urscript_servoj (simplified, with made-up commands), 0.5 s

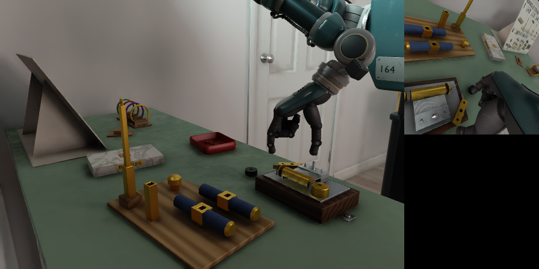R joints 116 17 -123 132 -103 89 -22, 394 -54 918, 0 1 -100, 70 -72 0, 46, tips 15 5 124, 15 88 126, 6 44 74, -10 40 66, -22 39 59. Torso joints 659. Base. Camera 905 354 1143, -55 -79 -29, -82 58 -2
servoj([2.0281, 0.2946, -2.1533, 2.2984, -1.7914, 1.5499, -0.3920])
rq_move(134)
set_thumb([0.015, 0.005, 0.124])
set_index([0.015, 0.088, 0.126])
set_middle([0.006, 0.044, 0.074])
set_ring([-0.010, 0.040, 0.066])
set_little([-0.022, 0.039, 0.059])
set_torso([0.659])
set_base([0.000, 0.000, 0.0000])

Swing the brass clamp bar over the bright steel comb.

servoj([1.9633, 0.2605, -2.1984, 2.2842, -1.8631, 1.5424, -0.3368])
rq_move(154)
set_thumb([0.015, 0.013, 0.124])
set_index([0.015, 0.081, 0.126])
set_little([-0.021, 0.039, 0.059])
set_base([0.000, 0.000, -0.0001])
